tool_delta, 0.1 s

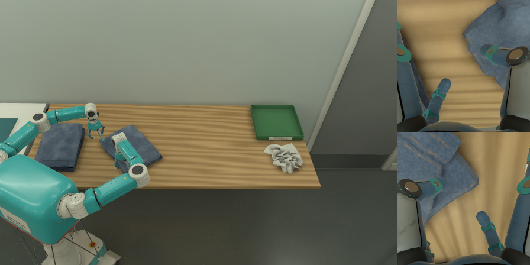R -388 1567 1261, 0 100 -1, -79 0 -61, 56, tips 0 -35 123, 92 0 112, 0 34 123, -92 0 112. L -601 1562 1495, 0 100 -1, 74 1 67, 56, tips 0 35 123, 92 0 112, 0 -34 123, -96 0 108. Base. Camera 1643, 3 71 70, 100 -4 0

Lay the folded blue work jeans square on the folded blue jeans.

R500501500500500500501t500500500i504500496m500500500r496500496 L500500500500500500501t500500500i503500497m500500499r500500500 B501501494
